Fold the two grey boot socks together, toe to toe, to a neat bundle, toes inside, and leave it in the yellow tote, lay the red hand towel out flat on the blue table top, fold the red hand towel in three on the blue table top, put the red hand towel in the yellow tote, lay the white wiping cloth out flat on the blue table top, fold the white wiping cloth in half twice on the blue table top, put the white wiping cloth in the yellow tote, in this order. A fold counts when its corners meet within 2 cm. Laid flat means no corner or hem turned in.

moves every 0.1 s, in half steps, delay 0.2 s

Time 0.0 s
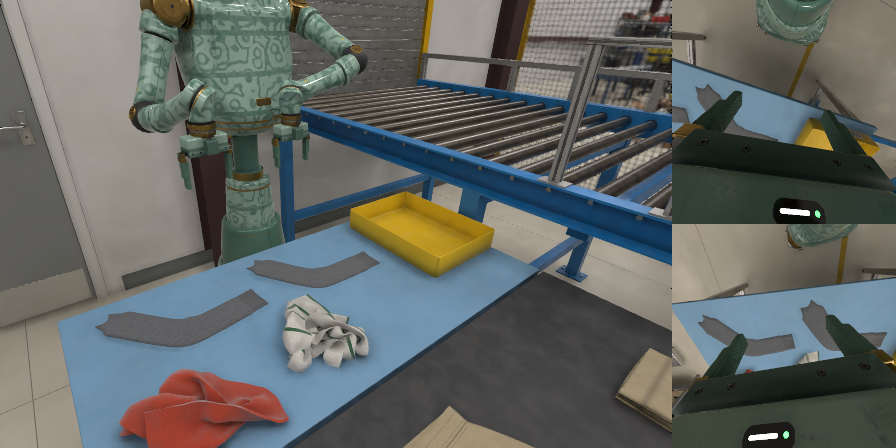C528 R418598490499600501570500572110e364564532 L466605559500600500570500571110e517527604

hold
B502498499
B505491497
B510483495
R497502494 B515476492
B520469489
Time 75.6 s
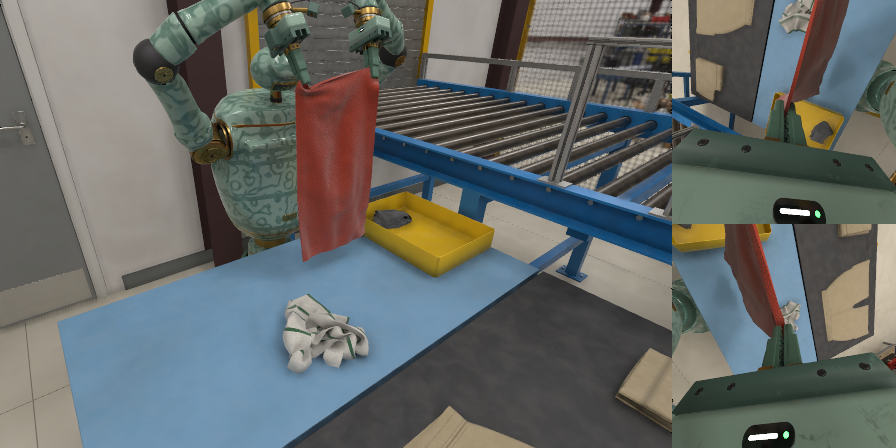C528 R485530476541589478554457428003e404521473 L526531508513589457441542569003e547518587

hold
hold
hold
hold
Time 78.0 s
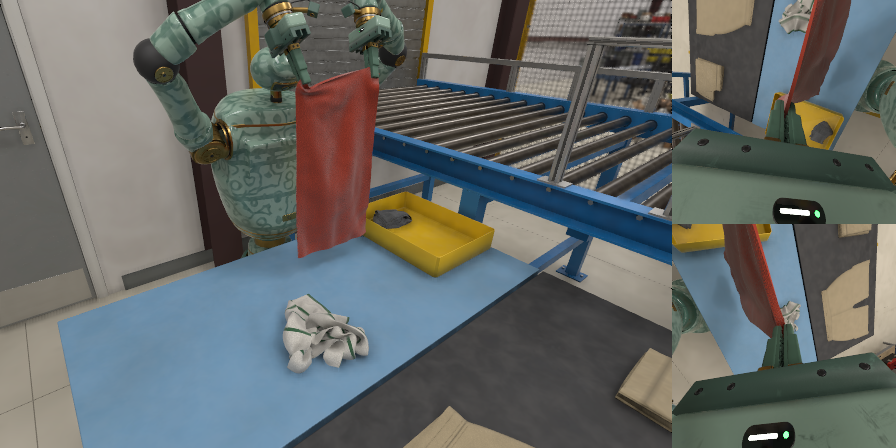C528 R486530476540589478554458428003e404521473 L526531508512589457441542569003e547518587

hold
hold
hold
hold
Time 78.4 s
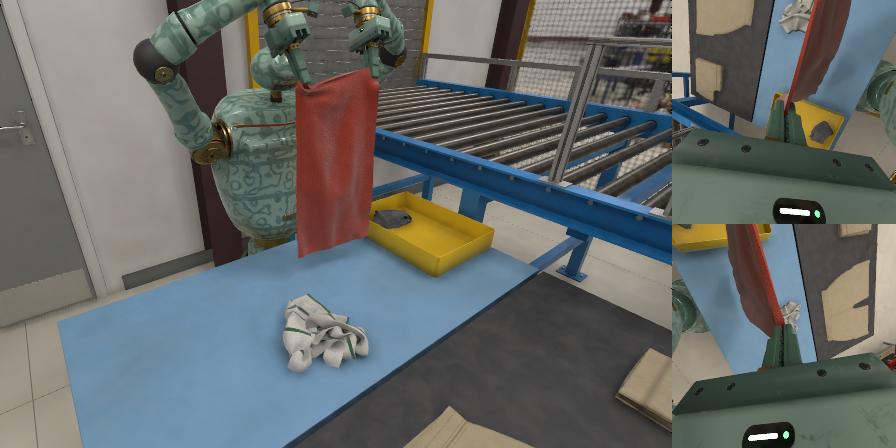C528 R486530476540589478554458428003e404521473 L526531508512589457441542569003e547518587

R499502499 L501500501
R503502494497500500500 L506500497499498499500
R506502489 L510502493497498497500
R512504481496502498500 L516502485496500496500
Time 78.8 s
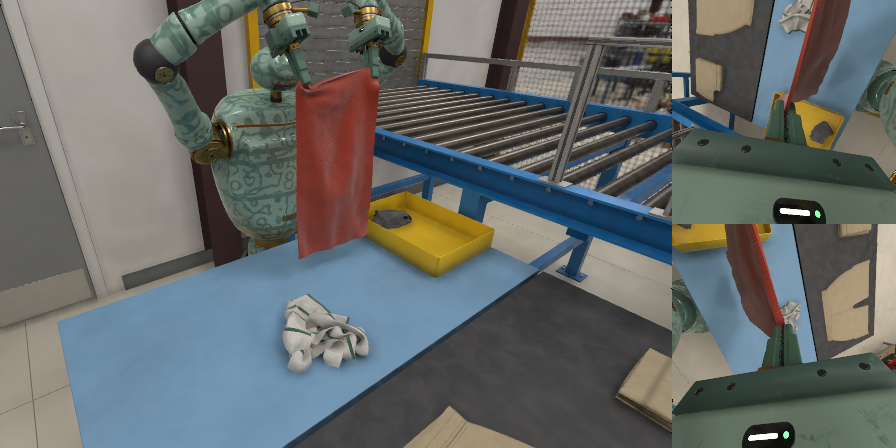C528 R486530475541589478554457428003e404521473 L527531508513589457441542569003e547518587

R519504474493502495500 L522502477493500495500
R527504467490502493500 L528504469492498494500
R533506462489502491500 L535504462489498491500
R539506453488502490500 L543506455486498488500
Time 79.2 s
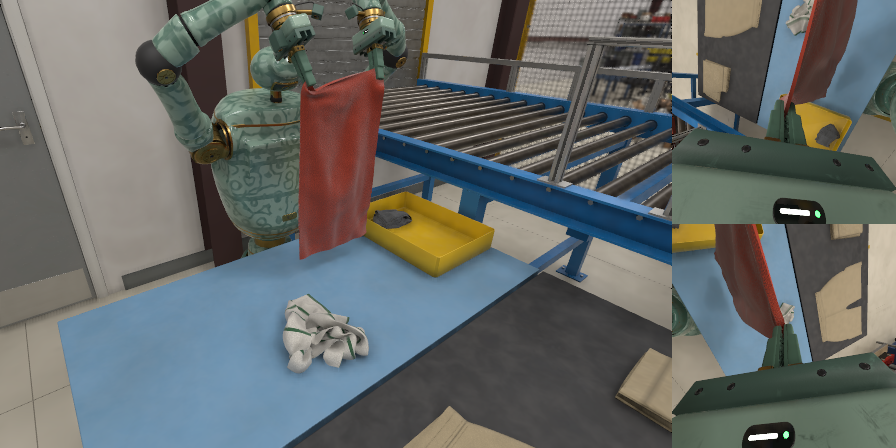C528 R489531471543587475553453429003e406521473 L530531503515587454442546567003e548519586

R545506445485502490500 L547506448485496487500
R553506437483502488500 L553506440482496487500
R559508432484502485500 L559508432481498485500
R567510425479502484500 L567510425479498484500
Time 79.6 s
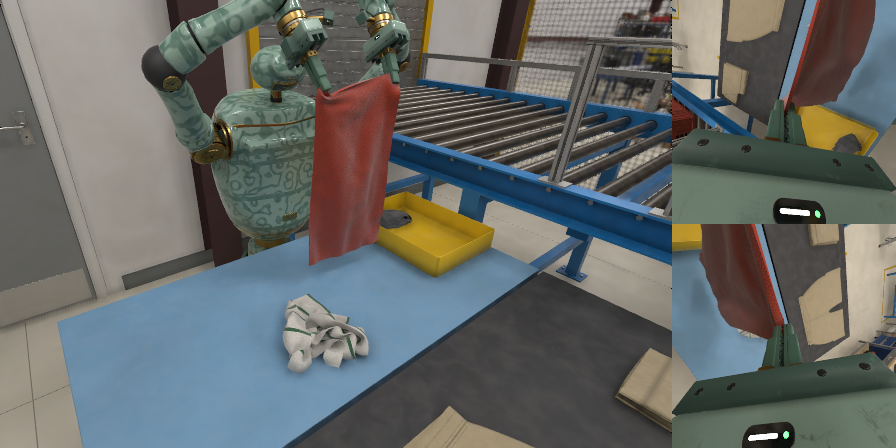C528 R499532461549580466548443434003e410524470 L540532493523581446445556561003e550522582

R573510416478502482500 L571510418477498484500
R575510414477502481500 L574508415475498482500
R577510415475502479500 L574508412474496481500
R575508417478502479500 L573510414474496481500
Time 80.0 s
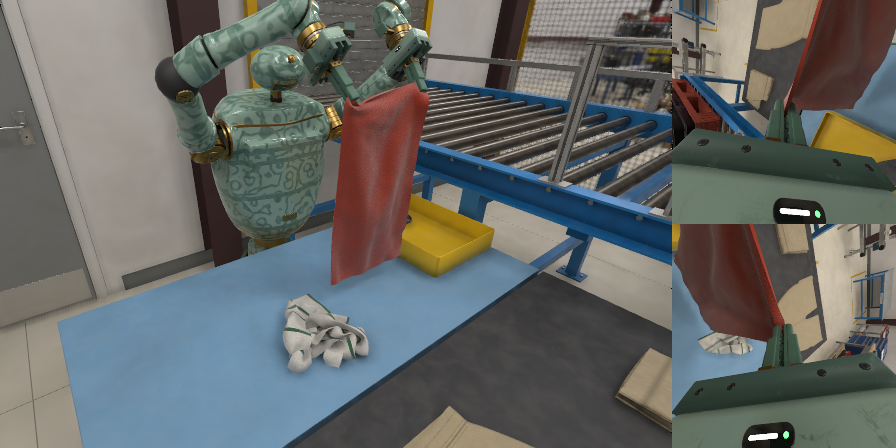C528 R514534443557569455540429442003e417529466 L554535476532569435451571551003e553527576

R572508419478502479500 L570510416475498482500
R568508423480502481500 L565508423477498484500
R562506432481502482500 L558506430479498484500
R553504440482502484500 L550506440482498487500
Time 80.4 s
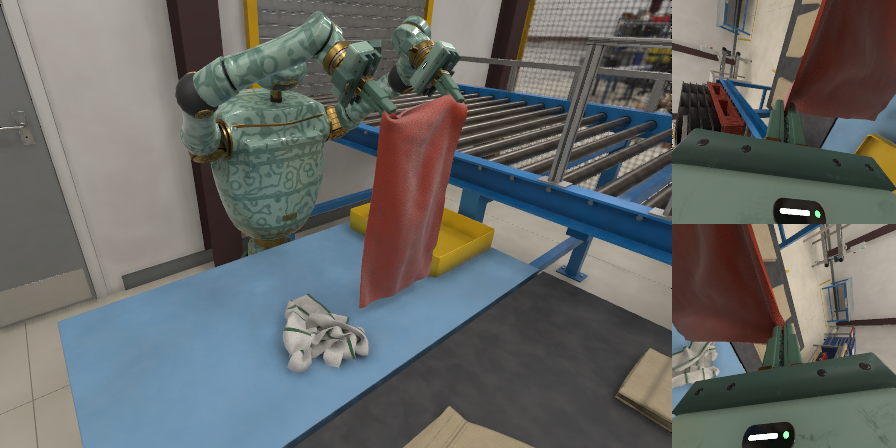C528 R530536425564552444528416454003e428536463 L570537457541553425460584537003e554535566

R547504448485502487500 L543504446483498488500
R543504455486500488500 L537504452485500490500
R537502460488500490500 L531504457486500491500
R528502469492502491500 L524502467489498491500
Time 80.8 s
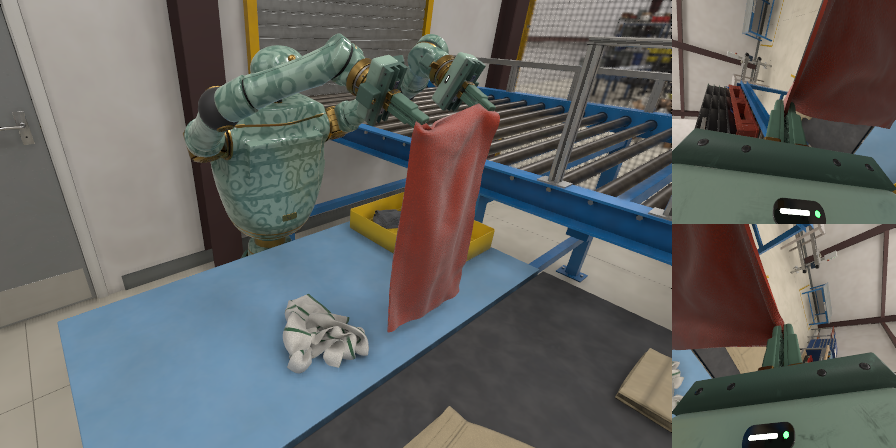C528 R542538412568539437519409464003e439543464 L582538444546539421468591526003e552542556

R521502475493502493500 L518500475490498493500
R515500484495500494500 L511500482493500495500
R509498489496500496500 L506500489
L502498496
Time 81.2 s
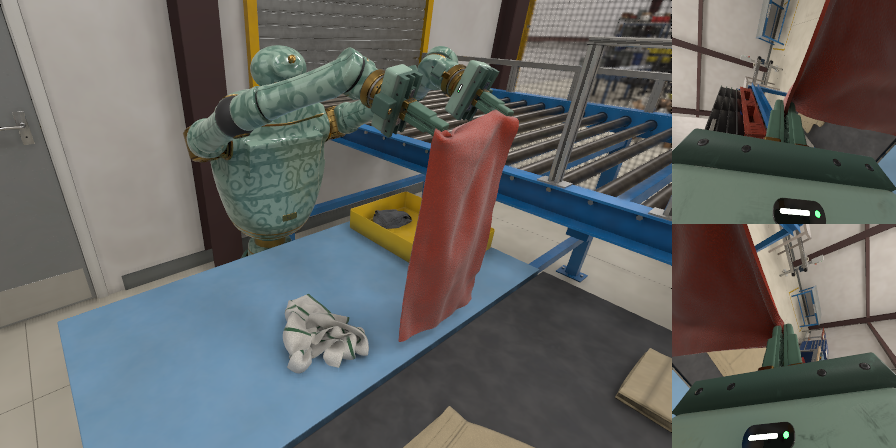C528 R548539405569531435514406469003e447548466 L588539437549531419472594520003e549547549

L500498500499500499500
hold
L499498501499500499500
hold
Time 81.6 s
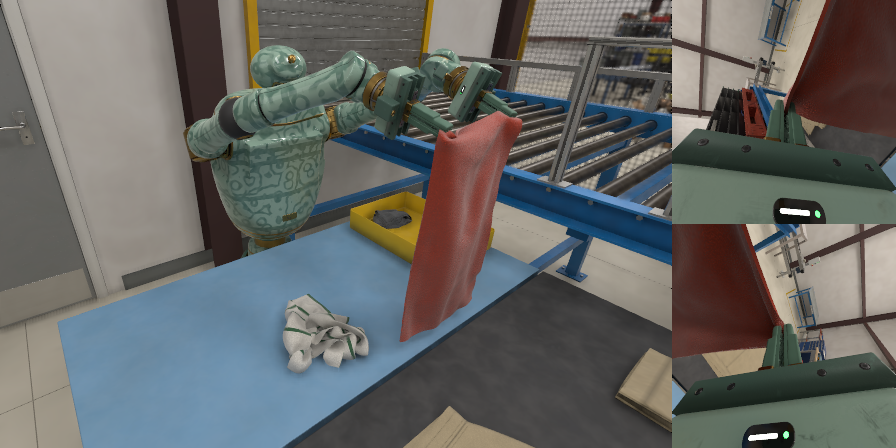C528 R549539404569530434513405471003e449549467 L588540436549530418473594519003e548548547

hold
L499498501
hold
R500498503
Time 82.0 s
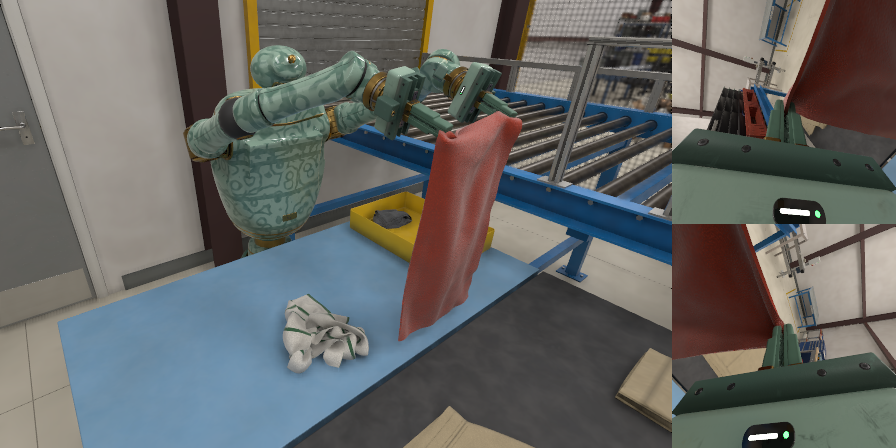C528 R549539404569530434513405470003e449549467 L588540436549530418474595519003e548548548

hold
R500496503
hold
hold
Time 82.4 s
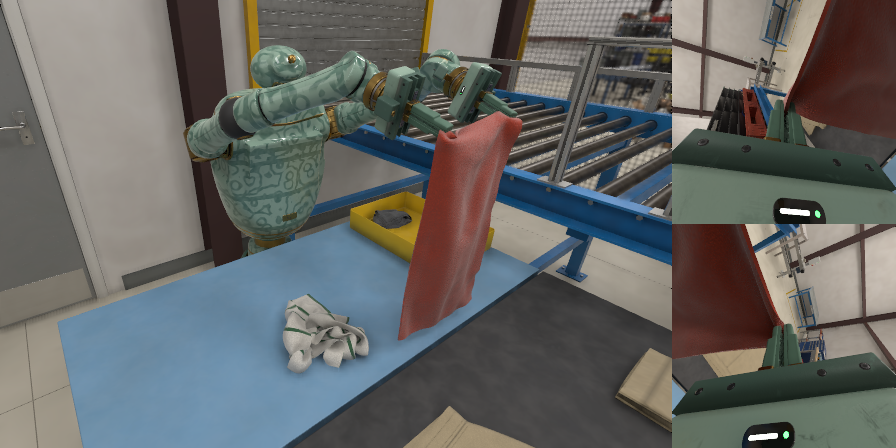C528 R549539404569530434513405470003e449549467 L588540436549530418473595519003e548548548

hold
hold
hold
hold
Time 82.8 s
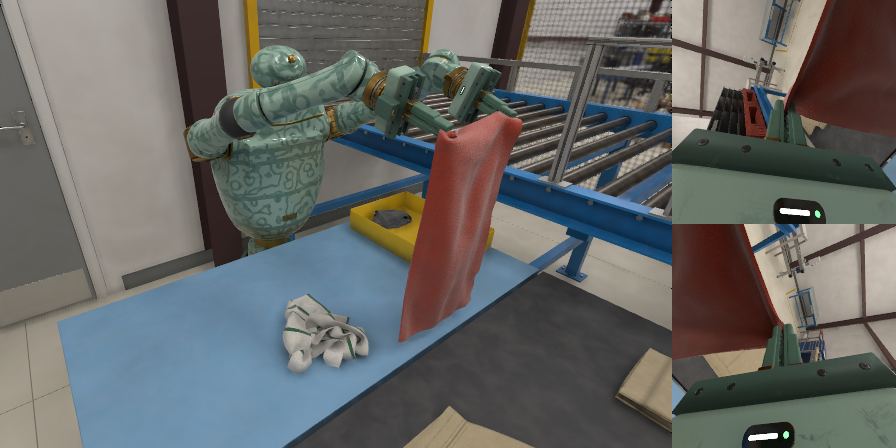C528 R549539404569530434513405470003e449548467 L588540436549530418473595519003e548548548

hold
hold
hold
hold
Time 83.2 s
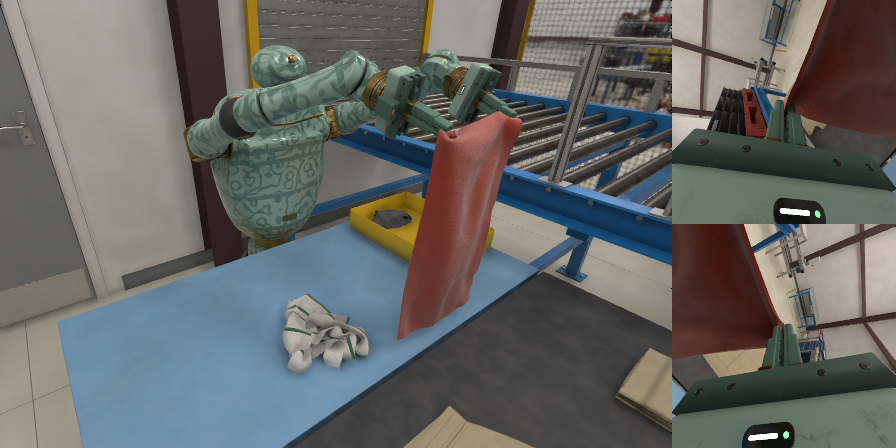C528 R549539404569530434513405470003e449548467 L588540436549530418473595519003e548548548

hold
hold
hold
hold
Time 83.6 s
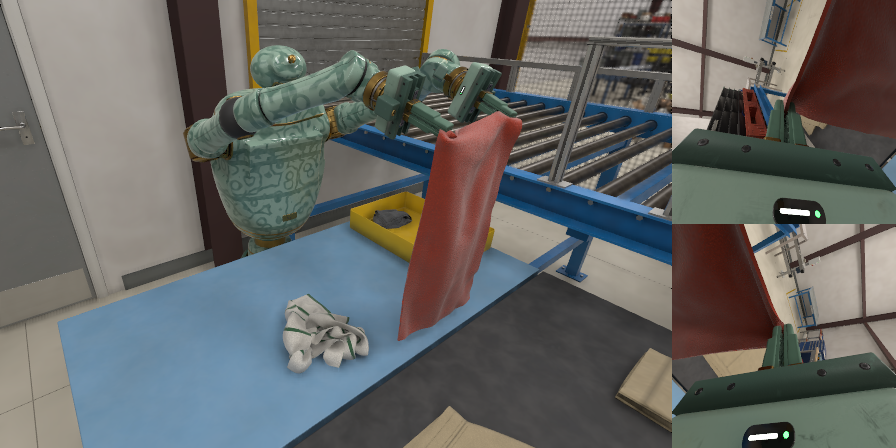C528 R549539404569530434513405470003e449548467 L588540436549530418473595519003e548548548

hold
hold
R495502507 L494502508500500500500
R488508514501500501500 L488506514501500501500
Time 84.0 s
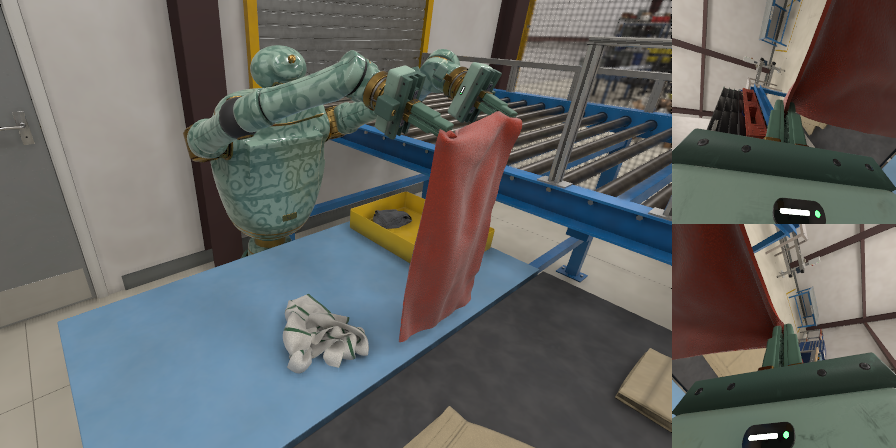C528 R549539404569530434513405470003e449548467 L588540436549530418473595519003e548548548

R481512523504498504500 L482512522504500504500
R473518530507498505500 L476518530507500505500
R467526538510500507500 L469526540508502506500
R461534547511500509500 L463534548511502509500
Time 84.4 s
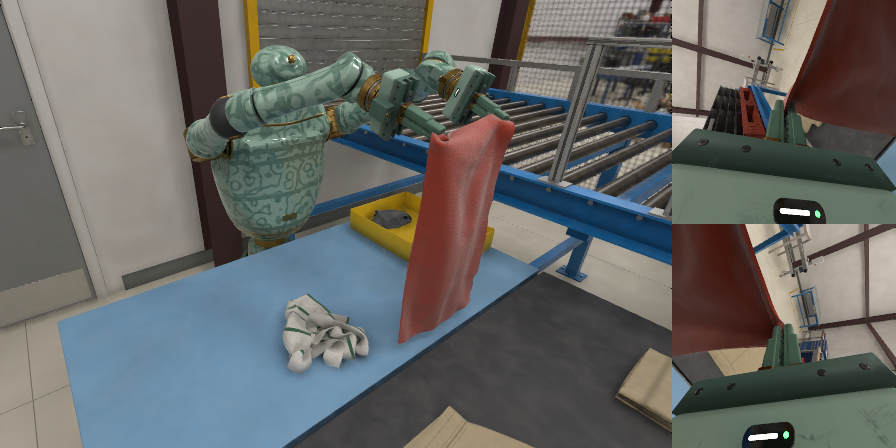C528 R546541408569532435515406469003e444548464 L585542439548533419472594521003e552547551

R454544556512498510500 L457542556515502510500
R448552562514498515500 L449550563517500512500
R444560569516500518500 L442560567518500513500
R439570576520500519500 L441570574522502515500
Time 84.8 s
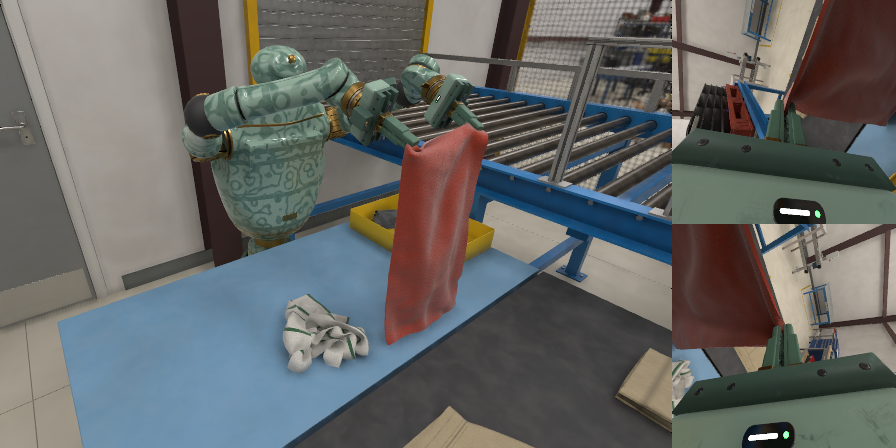C528 R537550419567542439521410462003e433547459 L577550450545542421466590529003e559545562

R436578575522500521500 L439578578525502515500
R436582575522500521500 L438582577526500517500
R438586574520500522500 L438586574526500517500
R439590573522498523500 L441590571526502517500
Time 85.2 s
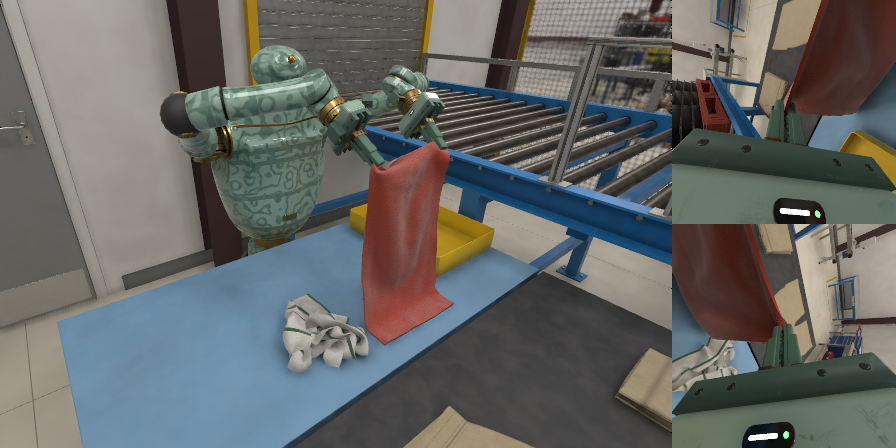C528 R524565435561558446532420450002e421546456 L563566467540558429458580542003e564545573

R442592573523498525500 L443592571529500517500
R442594570523500525500 L445594570529500517500
R444596569522500523500 L444594569529500517500
R444596569522500523500 L444596569529500517500
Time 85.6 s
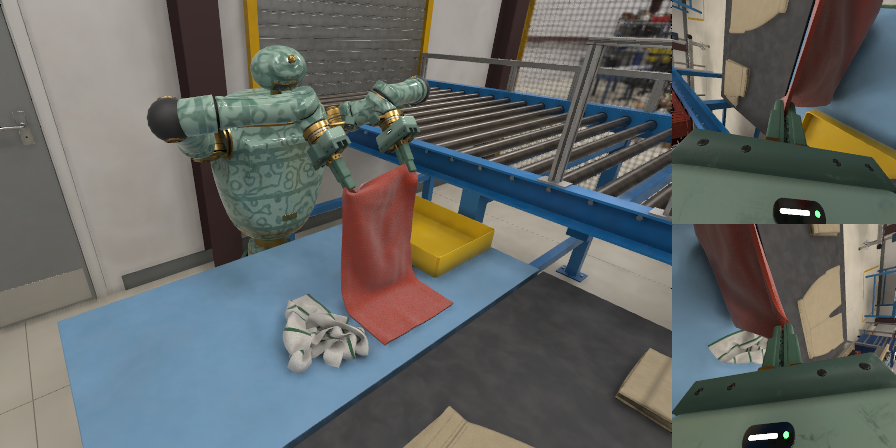C528 R511585451550575457545435439002e415548454 L550586483532575442449565556003e567546578

R444596569522500526500 L445596567529500517500
R445596567522500526500 L445596567529500517500
R446598569522500523500 L445596567528502515500
R445596567522500523500 L445596567526502517500
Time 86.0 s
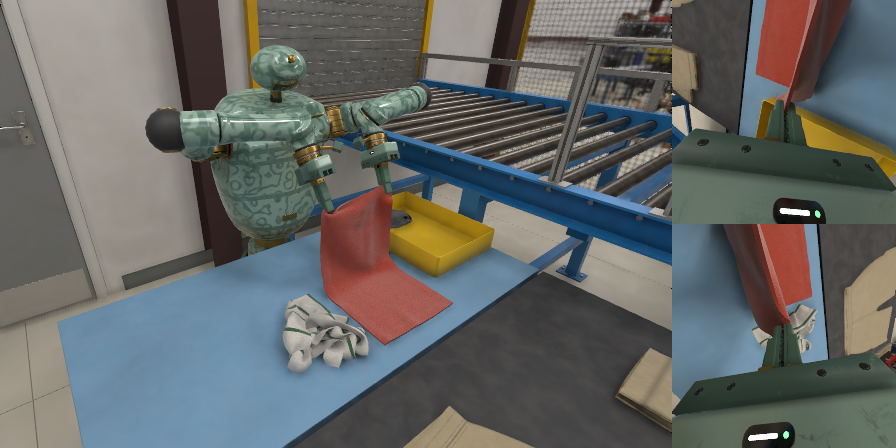C528 R499607466536588470555454430002e414553452 L538607498522588459443546568003e570551578

R445594567522500523500 L445596567528500518500
R445592567522500523500 L447594566528500515500
R447590566520498522500 L447592563526500514500
R449586563519498521500 L450586560525500515500
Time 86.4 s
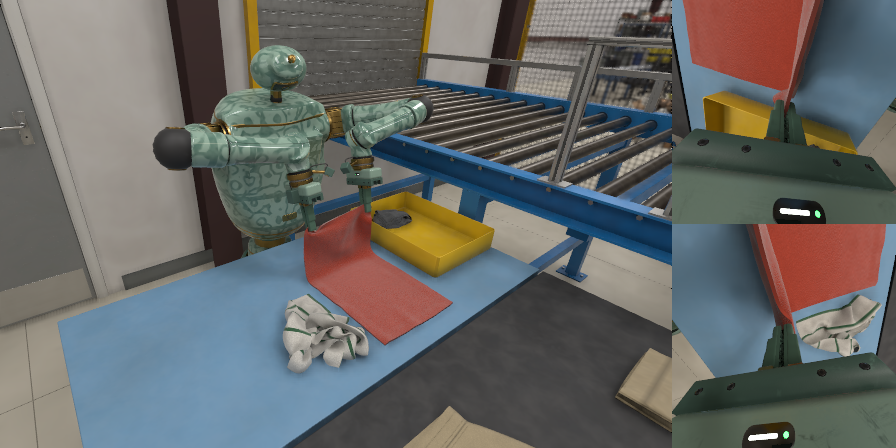C528 R487628481519597485561476424002e417562449 L526629513510597478439524576003e572560575

R453578558518500519500 L454578556522500515500
R458570549516500518500 L460570551521500514500
R464560544515500516500 L464560544518502511500
R469550537512500513500 L469552537515500508500
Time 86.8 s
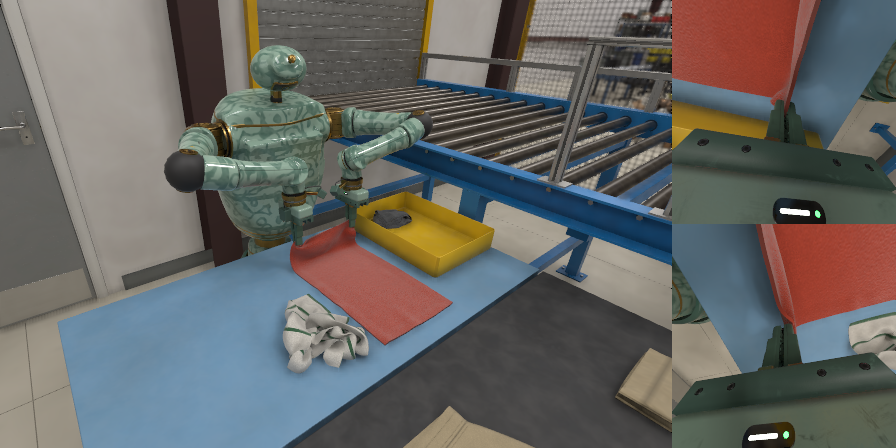C528 R477647494504600499563496423002e422574448 L515648526500600496438503578003e572572570

R476540530510500510500 L476542530511500506500
R481532523507500507500 L482532525508500506500
R487522518506500503500 L488520517507500505500
R490514512506500503515 L491512511506500503515
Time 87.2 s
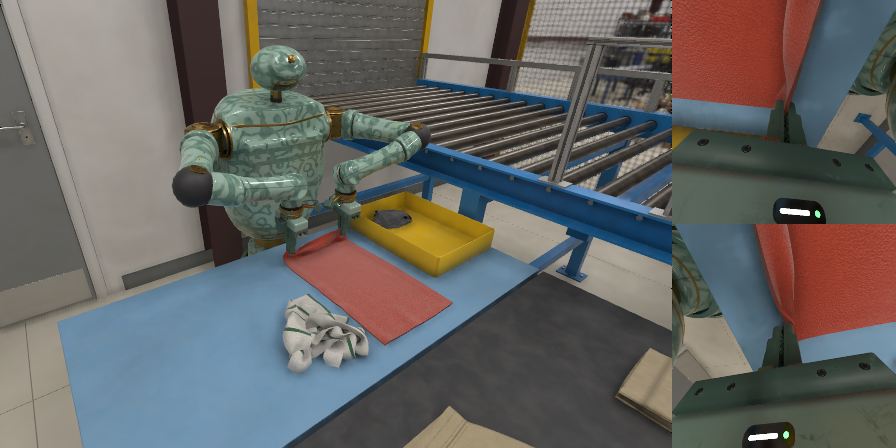C528 R470658502494600507563509423002e424583449 L509659533494600506438491578003e571581567

R484506509507500507500 L492506515508500506500
R480500511511500509518 L493502522511500509528
R480498511512500510500 L493498525512500510500
R478498509511500509500 L493496522511500509500
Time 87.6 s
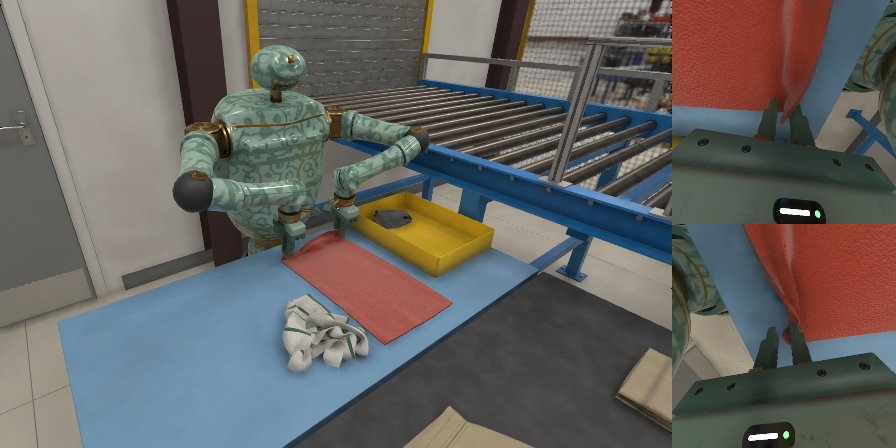C528 R467661504490599512563516424031e424587449 L507661537490599512439484577031e571585567

R486498505507500505500 L497498514505500506500
L500500506503500503500
R499500501 L499500501
hold
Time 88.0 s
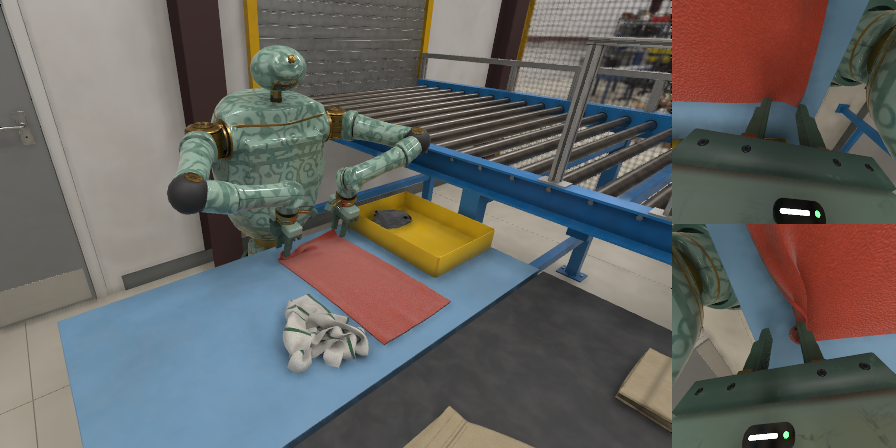C528 R464661506486597519562524425036e421588448 L506661541485597518440476576036e572586570

L500498500
hold
R500502500
hold
hold
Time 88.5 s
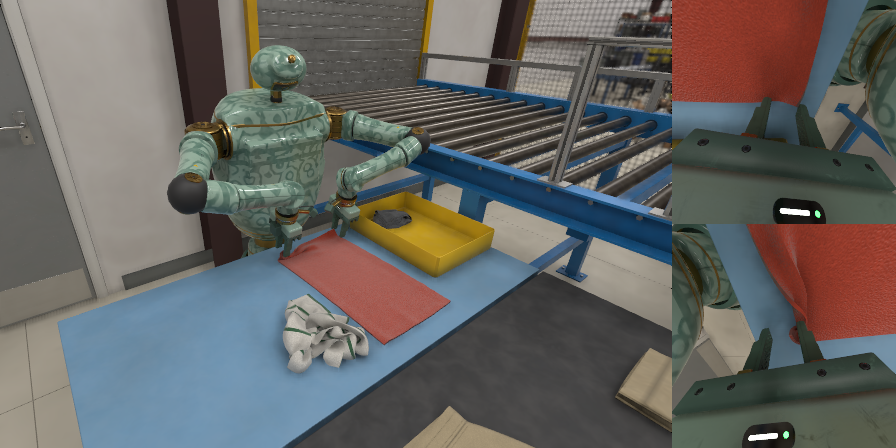C528 R464661506486597519562524425035e421588448 L507661541484597519440476576036e572586570

hold
R493500498497472491500 L496500504490526498500
R487500498494444481503 L491500508480552496503
R480498499491428478500 L488500511476566495500e491466476
R480498499488420478500 L488500511476574492500e483466467
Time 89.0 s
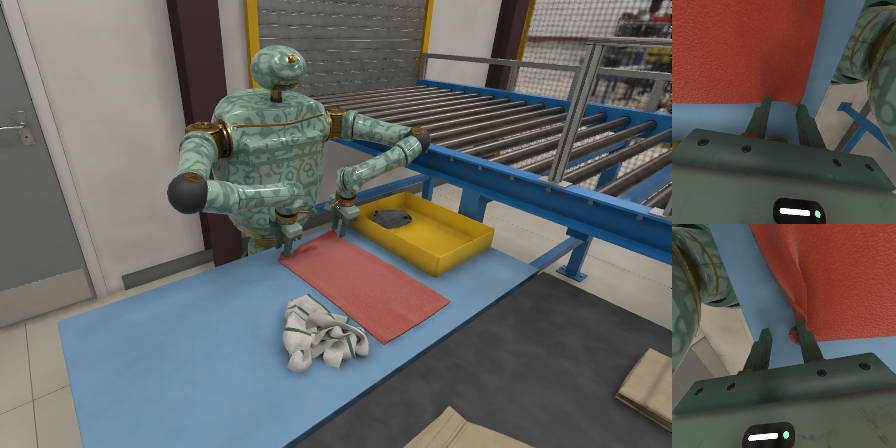C528 R464661506487598517569521431035e421587448 L506661541486598517446478581036e572585569

R485498498488426484500 L491498508479568489500
R487496498489442488500 L493498507485552490500
R492498500493468493500 L496498504492528494500
R497498500499490499500 L497498503499510499500
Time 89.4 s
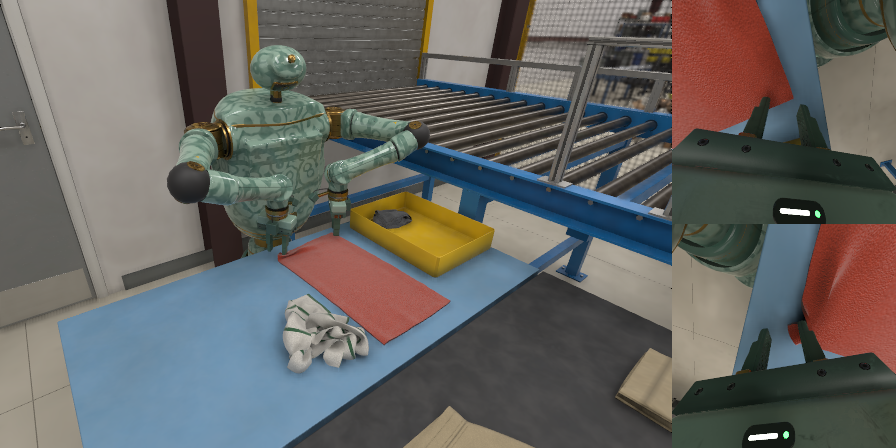C528 R460661505497600503598504478038e423580448 L504661543498600503494497600039e569579563

hold
L500500500
hold
R499500501
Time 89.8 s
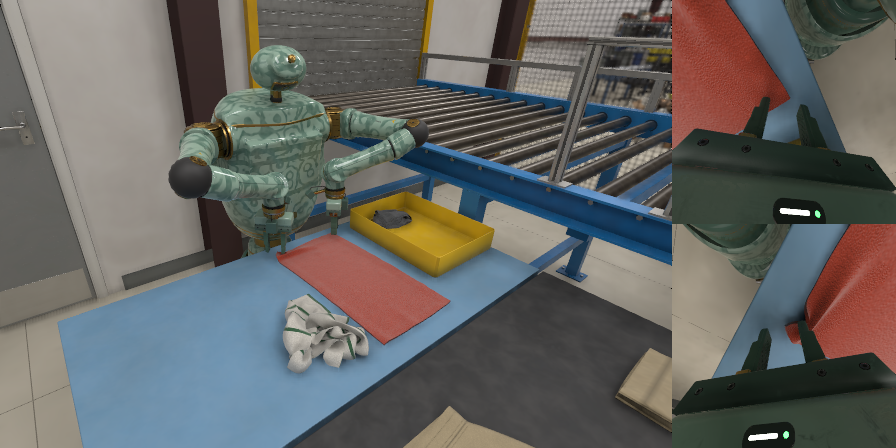C528 R459660505499600500600501493038e423578448 L503661543500600500508500600039e567577560

R494500505504500502500
R485498511514500506500
R477498513522500512500
R472498517526500517500
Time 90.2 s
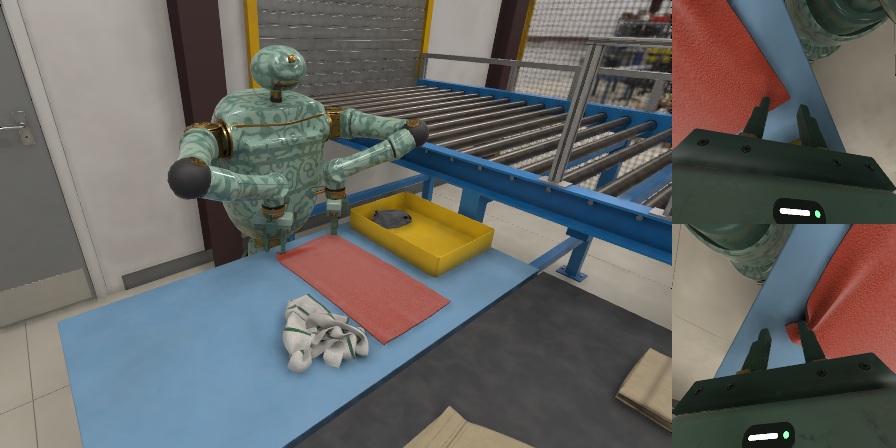C528 R458660506498600503600502493038e423578448 L503661543500600500508500600039e567577560

R474490519526500514500
R477480516525500509500
R490476507513502502500
R510480493493502490500
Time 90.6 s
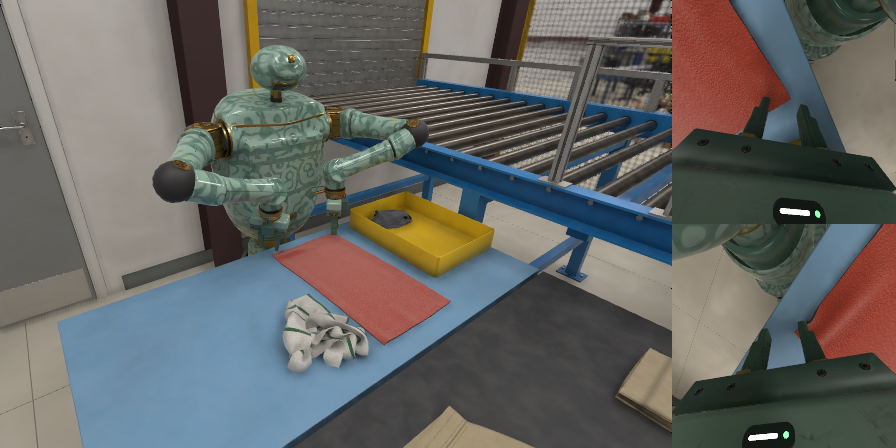C528 R452659509488597522599513494038e415580447 L503661543500600500508500600039e567577560

R523492487481502482500
R529506484478502482500
R523512487482500487500
R512506495
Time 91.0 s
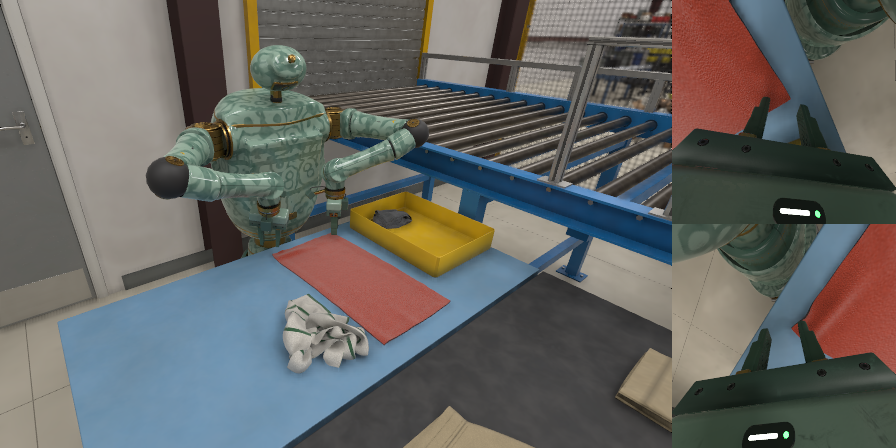C528 R455656508496599517600505493038e412578447 L503661543500600500508500600039e567577560

hold
hold
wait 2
R500512500499500499500 L496506498
R503532500 L487516495
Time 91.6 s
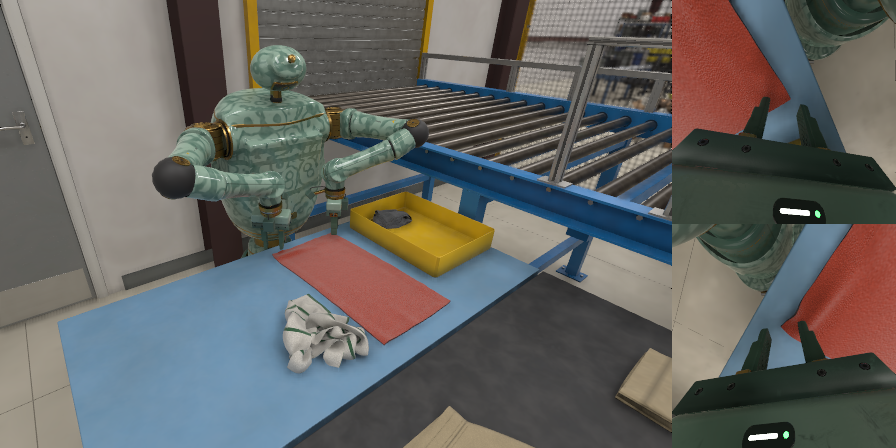C528 R457657506500599511600500493038e415578447 L503661543500600500508500600039e567577560

R503540500499500499500 L485524495
R501532501 L492526497
R500518503 L497520500
L499516501
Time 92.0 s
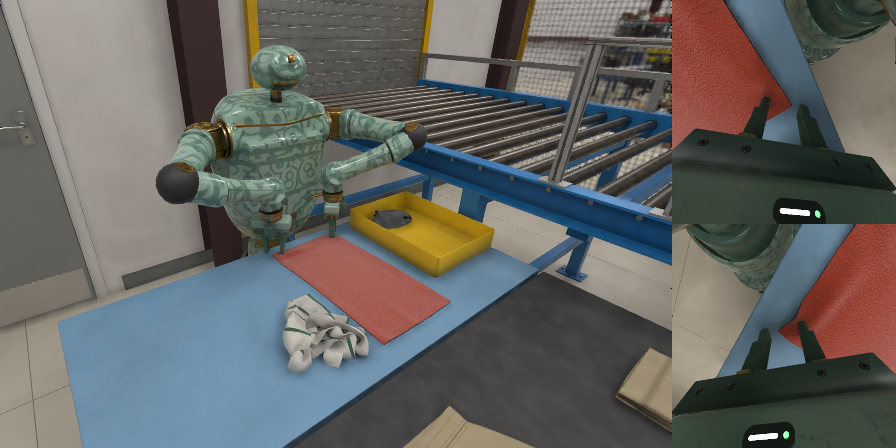C528 R458663506501599510600500493038e416582447 L501664542500600500508500600039e566580558

R499506499 L499510501
R499504499 L499506501504500502500
R500504500500500503488 L499506499504500502488
R504504499 L497506494
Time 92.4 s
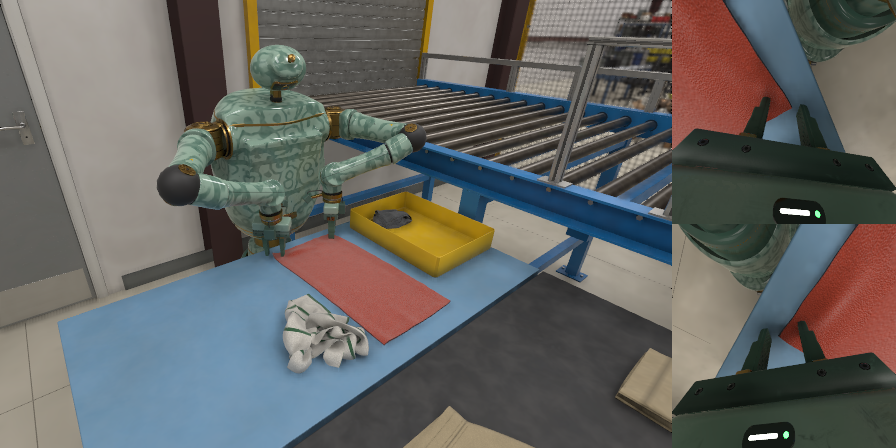C528 R458664506502600509600498493038e416583447 L501664542501600498507501600038e565580558

R507504499501500501476 L497506494503500500484
R508504500 L499504493
R507504499500500503493 L499504493501500501493
R510504499500500503494 L500504492500500500494
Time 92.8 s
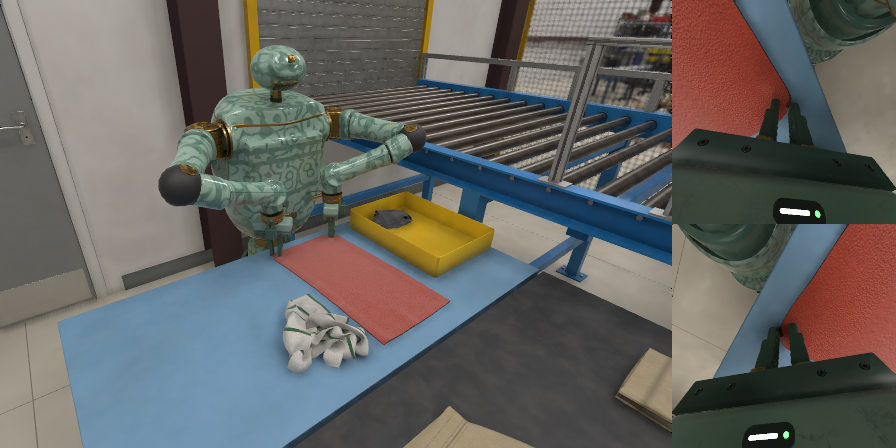C528 R459664506502600510600499493013e417583447 L501664541500600499507501600013e565580557

R507504499500500500495 L500504494500500500495
hold
hold
hold
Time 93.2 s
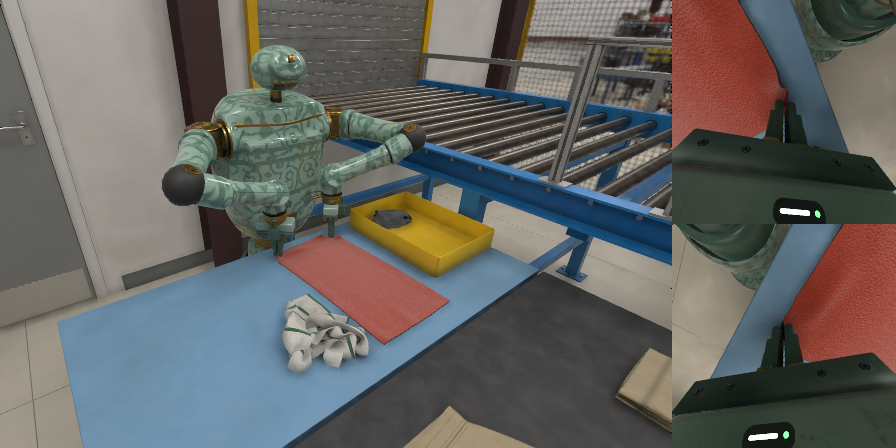C528 R461664506502600509600499493003e419583448 L500664540500600499507501600003e565580556

hold
R518476478500520503500 L518476478500482500500
R537446458498538504500 L537446458500462500500
R550424445497548506500 L547424445501450501500
R555414441495554507500 L552414441500444500500
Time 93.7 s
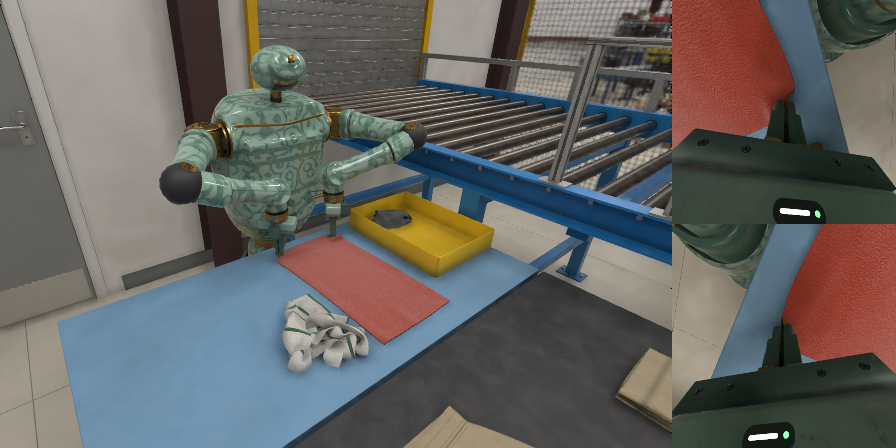C528 R464660503502600509599500483002e418581447 L503660536500600500497500600003e566579558

R555412438497558506500 L553412440500442500500
R556416434496558504500 L556414437500442500500
R562428429496564504500 L561424430500436500500
R568448426496570504500 L565446426500430500500
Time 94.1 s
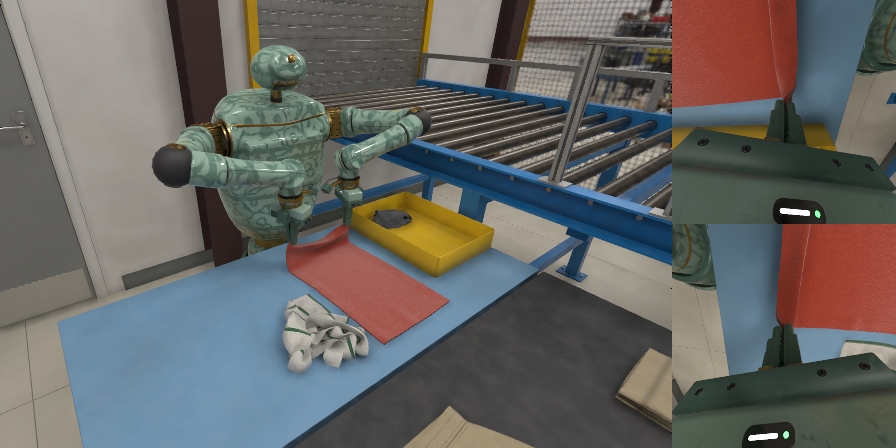C528 R475642489501600507583503444002e416571448 L515642523499600500456500590003e570569566

R569494425494572503500 L567494422499426499500
R568540423493572504500 L567540422499426499500
R564568427494570503500 L564568427499430499500
R561580433494566500500 L561580433499434499500
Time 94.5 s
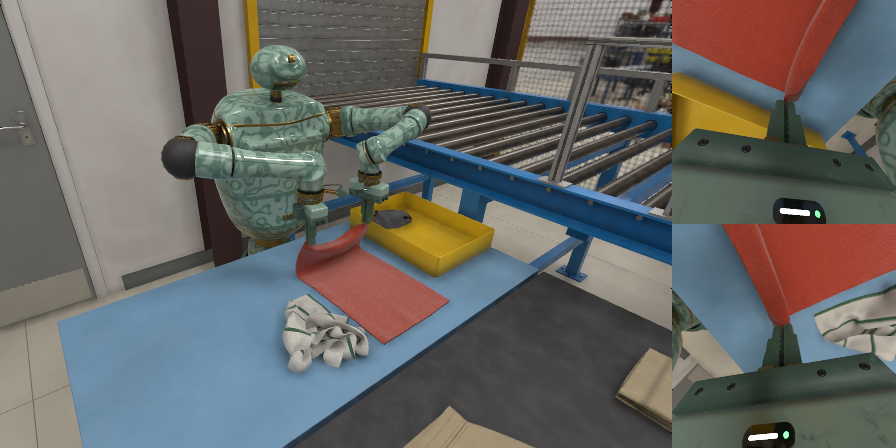C528 R490635473500600504543504410002e421567449 L530636506499600501416499554003e569566566

R552576441493552498500 L552576441497448497500
R543568449493536498500 L543566449497464497500
R534554460496520498500 L534554460499480499500
R527542470 L527542470499492499500
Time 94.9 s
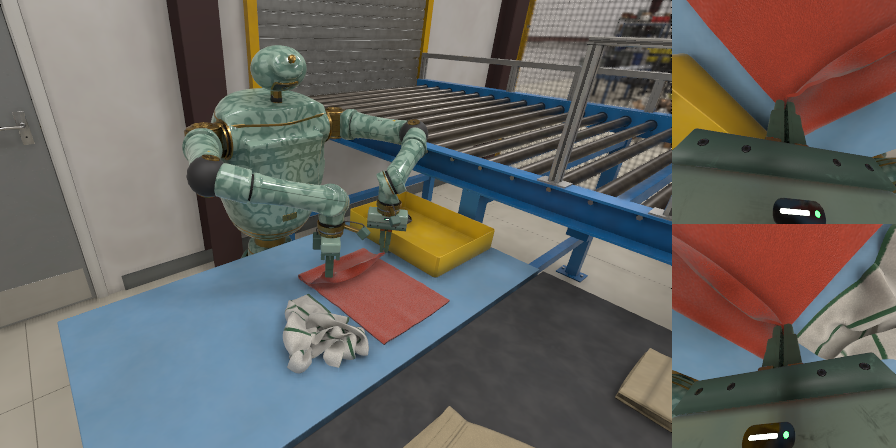C528 R503651458499600502499502400002e432578451 L542652492499600501401499512003e566577559

R519532480 L519532480
R515524484499500499520 L515524484499500499520
R509512483 L516512491
R502502482499498499532 L517502495499502499530
